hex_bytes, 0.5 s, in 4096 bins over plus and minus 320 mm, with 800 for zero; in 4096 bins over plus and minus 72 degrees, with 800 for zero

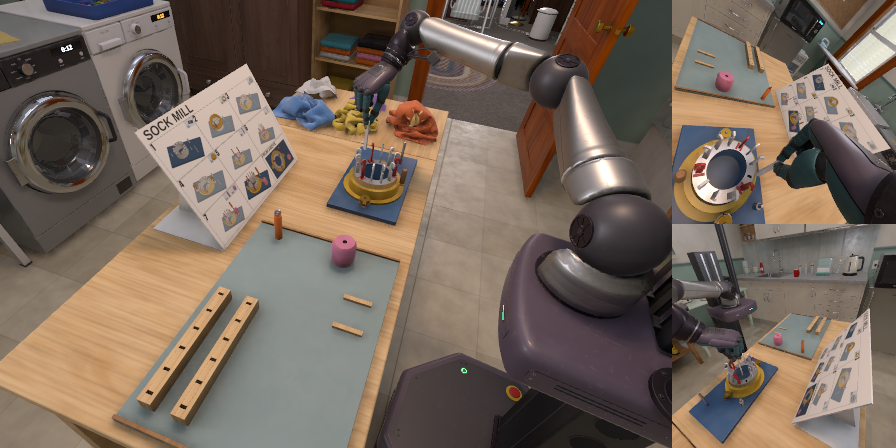R 113 427 874, -5 100 -4, -82 -6 -57, 0, tips 16 39 124, 16 53 126, 6 45 63, -10 43 56, -22 42 51. Base. Camera 624, 5 67 74, 100 -7 0

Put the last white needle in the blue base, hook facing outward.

8047FD8707FB7F87FCFFF800800800800800800800800800800800800800800800800800800
